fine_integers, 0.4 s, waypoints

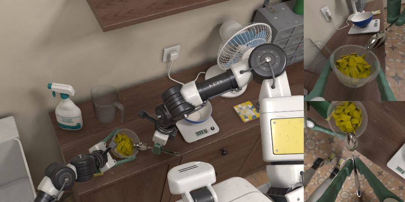R 509 -121 162, 6 6 -100, 70 -71 0, 6. L 608 -27 94, 39 -78 -50, -89 -18 -41, 107. Camera -59 254 1349, 52 -30 -80, -42 -91 7
50885,-12078,16246,-28688,-11797,-1245,575,60783,-2691,9379,17317,-17798,13682,10720

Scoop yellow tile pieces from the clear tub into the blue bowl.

51553,-11531,16257,-29170,-12136,597,21,60713,-2770,9413,17319,-17796,13686,10300
